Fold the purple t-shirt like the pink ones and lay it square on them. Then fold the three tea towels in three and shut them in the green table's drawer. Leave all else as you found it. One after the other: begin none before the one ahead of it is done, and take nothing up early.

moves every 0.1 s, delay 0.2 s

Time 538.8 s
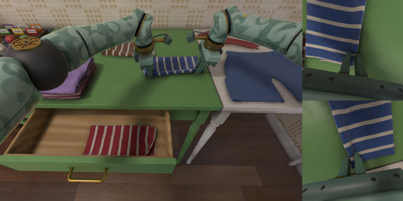C550 R551597375487598516500484599012e586534299 L498599369512598516502516401012e450538302 E500550

hold
hold
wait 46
R500499500500500500495 L500499499500500500495
hold
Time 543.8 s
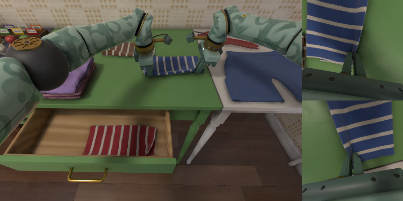C550 R551597374488598516500484599007e585534299 L498599369512598516502515401007e450538302 E500550

hold
hold
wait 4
R500489502 L499489503501500500500
R500479505501500500500 L500479506502500500500
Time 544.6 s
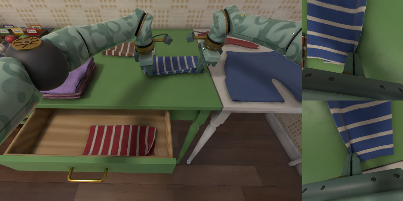C550 R551597375488598516500484599003e585534299 L498599369512598516502515401002e450538302 E500550

R500475505502501500500 L500475506
R500476504502501500500 L500476506502500500500
R500477503502500500500 L500476505
R500478502 L500477503501500501500
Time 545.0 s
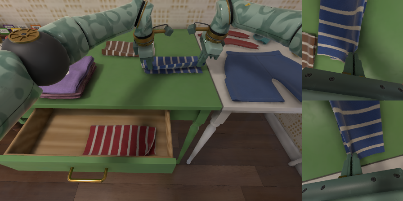C550 R551589377488598517501483598003e584531299 L498591372512598518502517402002e452534302 E500550

R500477500502500500500 L500477502502500501500
R500478499 L500477501
R500478499 L499477501501500500500
R500479499501500500500 L500477501501500500500
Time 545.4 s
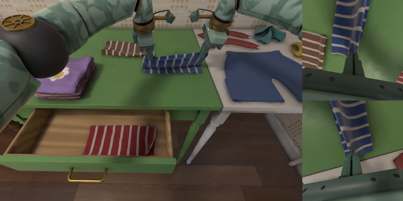C550 R551579377488597520500480598003e584526299 L498581374512597520502520402002e454529301 E500550

R500479499502500500500 L500478500
R501480499 L500479499501500500500
R501480499501500500500 L500478500
R500482498501500500500 L500481499501500500500
